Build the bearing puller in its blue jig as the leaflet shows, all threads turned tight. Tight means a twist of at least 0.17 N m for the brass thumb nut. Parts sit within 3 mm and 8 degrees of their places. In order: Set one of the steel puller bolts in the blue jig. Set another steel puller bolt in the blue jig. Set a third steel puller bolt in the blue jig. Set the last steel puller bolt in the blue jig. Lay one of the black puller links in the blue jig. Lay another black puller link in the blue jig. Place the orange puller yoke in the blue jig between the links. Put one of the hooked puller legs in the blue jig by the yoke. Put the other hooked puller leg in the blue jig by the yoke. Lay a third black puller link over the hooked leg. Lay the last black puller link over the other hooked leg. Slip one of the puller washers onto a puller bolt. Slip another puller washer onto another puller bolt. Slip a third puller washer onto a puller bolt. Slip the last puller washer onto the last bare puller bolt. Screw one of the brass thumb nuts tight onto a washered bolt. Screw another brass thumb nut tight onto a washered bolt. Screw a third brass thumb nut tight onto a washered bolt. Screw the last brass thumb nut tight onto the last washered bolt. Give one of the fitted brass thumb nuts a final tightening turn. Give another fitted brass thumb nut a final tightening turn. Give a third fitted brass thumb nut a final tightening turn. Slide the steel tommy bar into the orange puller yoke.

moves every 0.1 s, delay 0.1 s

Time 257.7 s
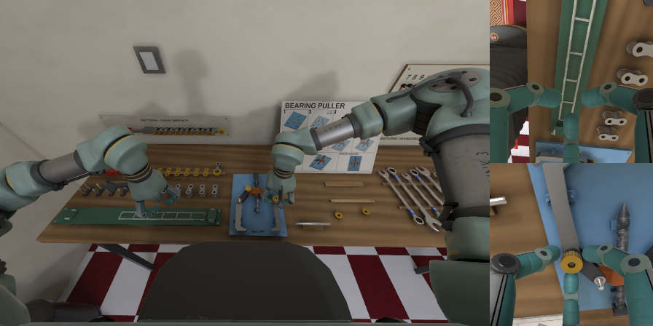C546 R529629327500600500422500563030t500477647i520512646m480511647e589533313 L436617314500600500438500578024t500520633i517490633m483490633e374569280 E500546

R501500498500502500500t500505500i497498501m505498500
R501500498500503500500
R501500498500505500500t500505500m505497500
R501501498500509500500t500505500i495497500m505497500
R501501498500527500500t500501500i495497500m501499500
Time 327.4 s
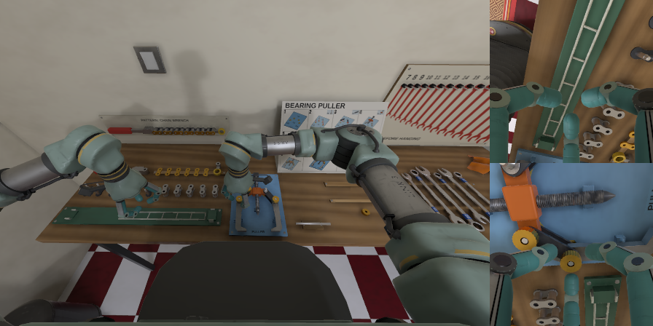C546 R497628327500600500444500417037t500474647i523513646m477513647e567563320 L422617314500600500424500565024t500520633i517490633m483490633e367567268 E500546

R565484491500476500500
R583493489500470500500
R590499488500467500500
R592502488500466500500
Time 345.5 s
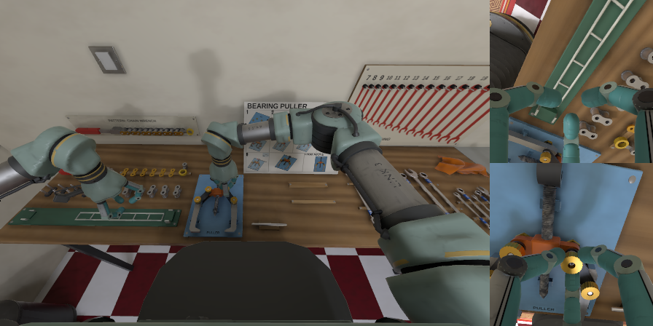C546 R484629338500600500589500454019t500484647i515508646m484511647e551551321 L408617313500600500412500548024t500520633i517490633m483490633e362564257 E500546

R500500496500581500500e497523500
R500500497500581500500i485496493m511489493
R500500497500580500500
R500500497500580500500
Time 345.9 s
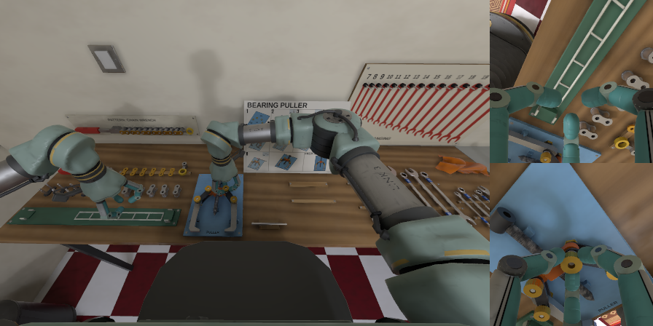C546 R484627338500600500522500402019t500483647i515508646m484510647e552554321 L408616313500600500412500548024t500520633i517490633m483490633e362563257 E500546

R499500497500580501500
R499500497500580501500
R499500498500580501500
R500500498500580500500e496527496
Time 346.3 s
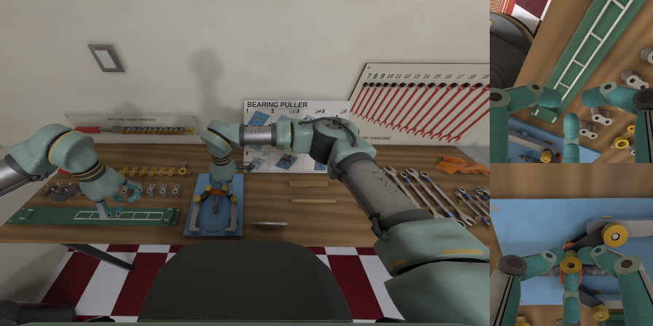C546 R484627338500600500440500420019t500483647i515508646m484510647e552560321 L408615313500600500412500548024t500520633i517490633m483490633e362564257 E500546

R500500498500581500500
R500500498500581500500
R500501499500581500500i487497494
R500500499500576500500
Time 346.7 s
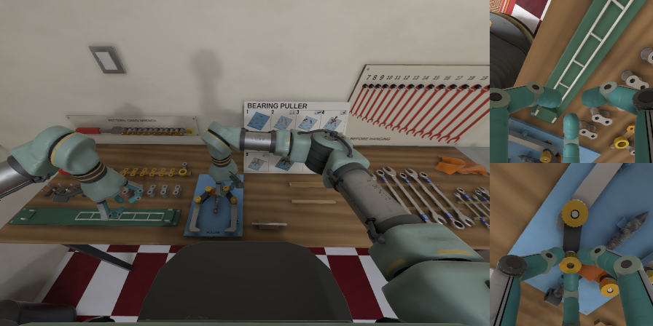C546 R484629338500600500400500493019t500483647i514508646m483509647e553568320 L408617313500600500412500548024t500520633i517490633m483490633e362564257 E500546

R501500499500556500500
R501500499501533500500
hold
hold
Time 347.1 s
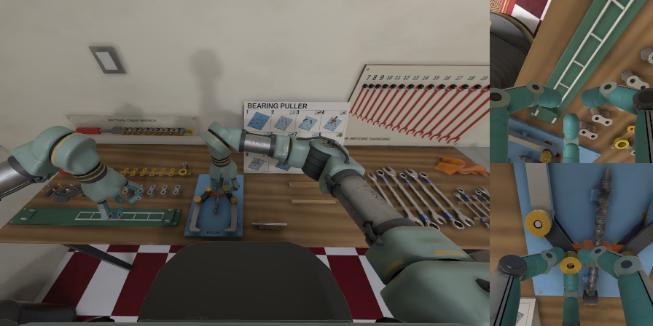C546 R484629338500600500413500550019t500483647i514509646m483509647e552573319 L408617313500600500412500548024t500520633i517490633m483490633e363564257 E500546

hold
hold
R501500498500499501500t500508496i491497496m510493495
R501500498500494500500t500503499i497499499m503497499
R501500498500474500500t500499500i501500500m499500500
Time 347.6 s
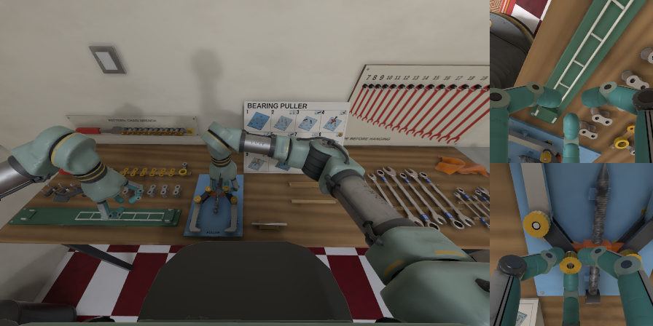C546 R484629338500600500414500551019t500483647i514508646m483509647e552574319 L408617313500600500412500548024t500520633i517490633m483490633e362564257 E500546

R501500499500451500500t500498500i502501500m498501500
R501500499500433500500t500497500i503502500m498501500
R501500499500425500500t500496500i504502500m497502500
R501500498500422500500i503502500m498501500
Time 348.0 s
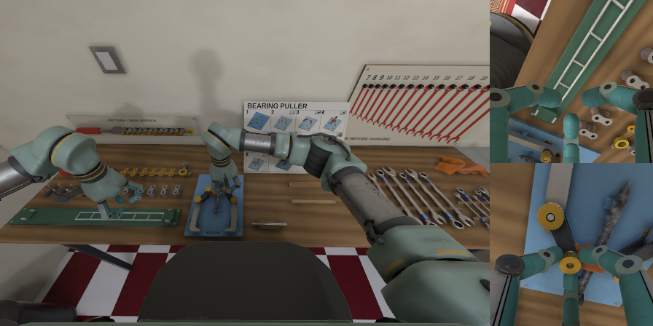C546 R484629338500600500401500514024t500480647i516509646m481510647e553570320 L408617313500600500412500548024t500520633i517490633m483490633e363564257 E500546

R501500498500421500500
R501500498500420500500i502501500m500500499
R501500498500420500500
R501500498500420500500
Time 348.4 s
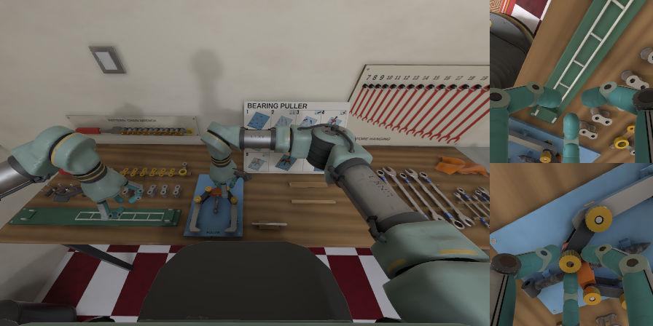C546 R484629338500600500424500435030t500477647i519511646m479511647e553563321 L408617313500600500412500548024t500520633i517490633m483490633e362564257 E500546

R501500498500421500500m501500500
R501500498500421500500
R501500498500421500500t500500499
R501500498500420500500e492491500
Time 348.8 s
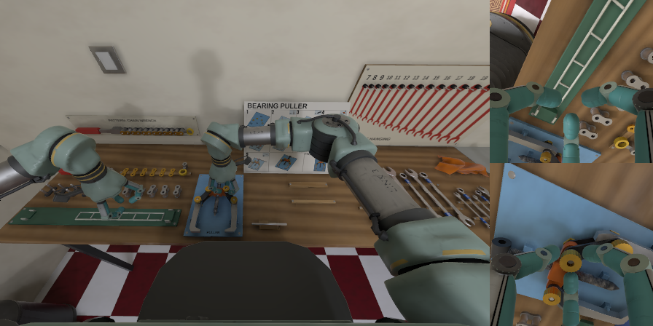C546 R484629338500600500499500400030t500477647i520512646m479511646e552557321 L408617313500600500412500548024t500520633i517490633m483490633e362564257 E500546

R501500498500420500500
R501500498500420500500
R501500498500420500500
R501500498500420500500
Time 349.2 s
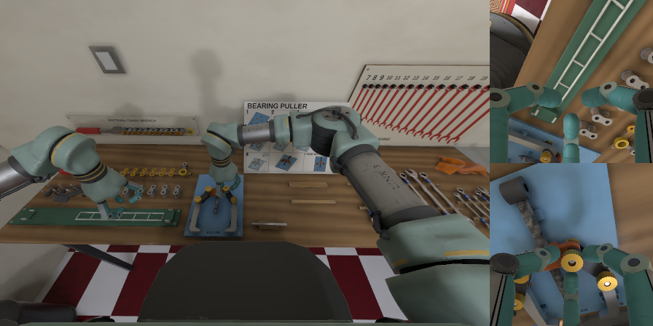C546 R483629338500600500575500434030t500477646i520512646m480511647e551552321 L408617313500600500412500548024t500520633i517490633m483490633e362564257 E500546

R502500498500420500500
R501500499500420500500
R502500498500420500500
R501500498500421500500
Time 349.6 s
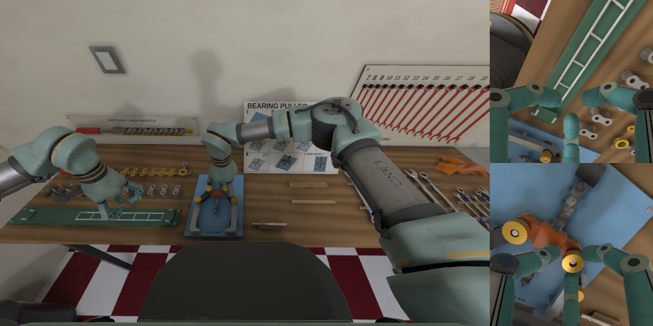C546 R484629338500600500599500514030t500477646i520512646m480511647e550548321 L408617313500600500412500548024t500520633i517490633m483490633e363564257 E500546

R501500498500421500500
R501500498500420500500
R501500498500420500500
R501500499500420500500
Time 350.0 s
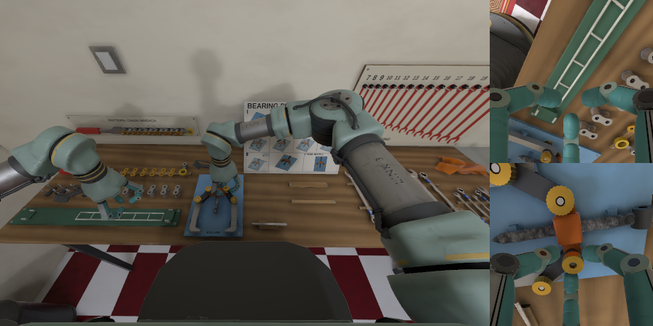C546 R484629338500600500554500584030t500477646i520512646m480511647e548544320 L408617313500600500412500548024t500520633i517490633m483490633e363564257 E500546

R502500498500420500500e495504500
R501500499500420500500
R502500498500424500500
R501500498500444500500
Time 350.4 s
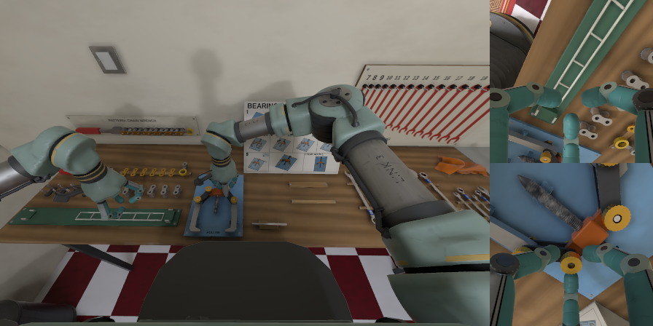C546 R484629338500600500472500596030t500477646i520512646m480511647e548542320 L408617313500600500412500548024t500520633i517490633m483490633e363564257 E500546

R501500498
R501500498500486500500
hold
hold
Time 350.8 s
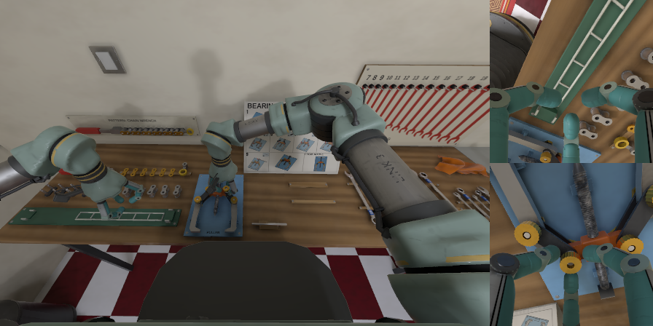C546 R484629338500600500430500572030t500477646i520512646m480511647e547541320 L408617313500600500412500548024t500520633i517490633m483490633e363564257 E500546

hold
R501500498500502500500t500503500i497498500m504498500
R501500498500503500500t500504500
R501501498500505500500i496498500m504498500
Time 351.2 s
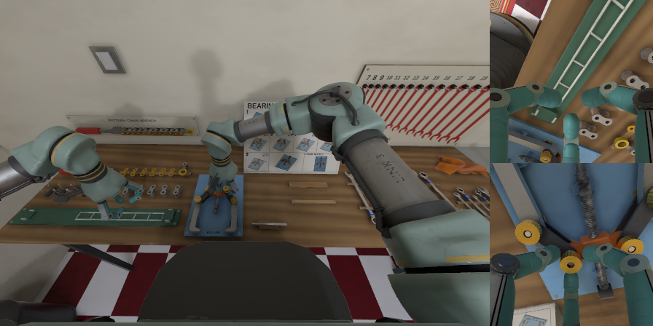C546 R484629338500600500430500571027t500478646i519511646m481511647e547541320 L408617313500600500412500548024t500520633i517490633m483490633e363564257 E500546

R501501498500509500500t500504500i496498500m505498500
R501501497500528500500t500502500i496498500m501500500
R501500497500550500500t500499500i496498500
R501501497500567500500t500503499i497498499m504496498
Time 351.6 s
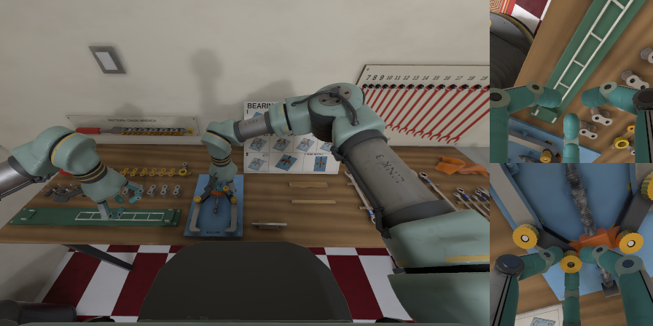C546 R484629338500600500442500582022t500481647i516509647m483511647e547542320 L408617313500600500412500548024t500520633i517490633m483490633e362564257 E500546

R502501498500576500500t500506497i493496496m510492495
R502501498500579500500t500510495i489494493m514490492
R502500498500580500500t500509496i488494493
R501500498501580500500i488495494
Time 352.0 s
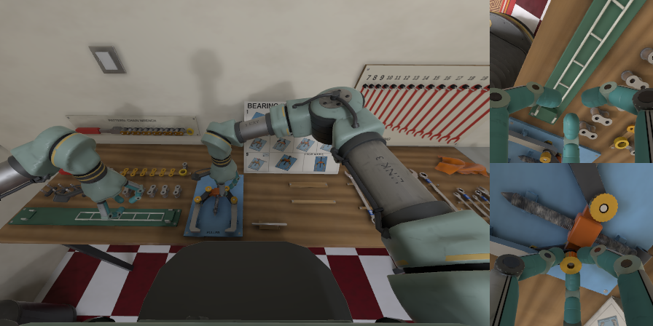C546 R484629338500600500518500598019t500482646i515507646m485511647e548543320 L408617313500600500412500548024t500520633i517490633m483490633e363564257 E500546

R501500497500580500500
R501500497500580500500m511490494
R501500497500580500500e501519501
R501500497500580500500
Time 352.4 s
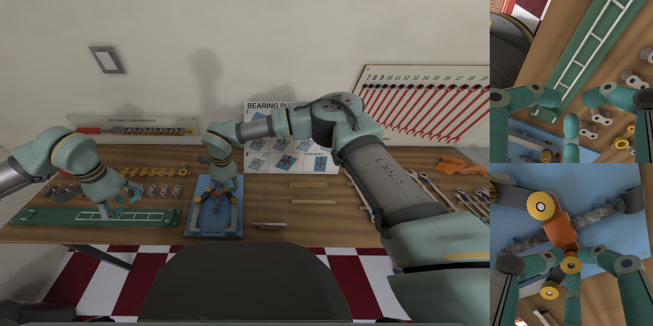C546 R484629338500600500586500551019t500482646i515507646m485511646e549546320 L408617313500600500412500548024t500520633i517490633m483490633e362564257 E500546

R500500497500580500500
R500500497500580500500
R500500497500580500500
R500500497500580500500
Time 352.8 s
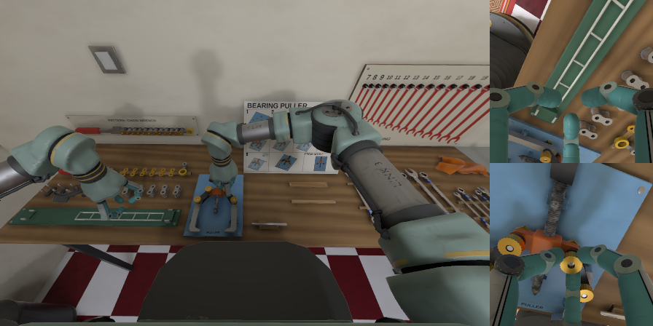C546 R484629338500600500595500468019t500482646i515507646m485511646e550550321 L408617313500600500412500548024t500520633i517490633m483490633e362564257 E500546

R500500497500580500500i487497494
R500500497500580500500
R500500497500580500500e500524499
R500500497500580500500
